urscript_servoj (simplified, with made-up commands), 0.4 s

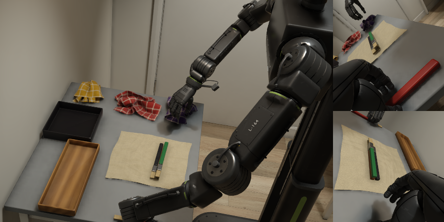R joints 18 56 -68 108 32 -28 12, 350 -164 92, 0 0 -100, 64 77 0, 39, tips 12 13 104, 18 65 106, 3 65 105, -11 66 102, -23 67 92. L joints 32 41 -66 46 118 -59 -118, 414 299 19, 0 -6 -100, 4 100 -6, 27, tips 13 -20 104, 18 -59 105, 3 -59 105, -11 -60 102, -23 -61 92. Torso joints 913. Base. Camera 336 1093 1111, 5 -78 -63, -98 -15 11
right: servoj([0.3128, 0.9756, -1.1948, 1.8930, 0.5512, -0.4964, 0.2058])
right: rq_move(131)
right: set_thumb([0.012, 0.013, 0.104])
right: set_index([0.018, 0.065, 0.106])
right: set_middle([0.003, 0.065, 0.105])
right: set_ring([-0.011, 0.066, 0.102])
right: set_little([-0.023, 0.067, 0.092])
left: servoj([0.5598, 0.7082, -1.1452, 0.8006, 2.0605, -1.0376, -2.0640])
left: rq_move(170)
left: set_thumb([0.013, -0.020, 0.104])
left: set_index([0.018, -0.059, 0.105])
left: set_middle([0.003, -0.059, 0.105])
left: set_ring([-0.011, -0.060, 0.102])
left: set_little([-0.023, -0.061, 0.092])
set_torso([0.913])
set_base([0.000, 0.000, 0.0000])

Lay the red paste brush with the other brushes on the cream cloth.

right: set_middle([0.003, 0.066, 0.105])
left: servoj([0.5598, 0.6833, -1.1399, 0.7541, 2.0613, -1.0439, -2.0903])
set_base([0.000, 0.000, 0.0001])
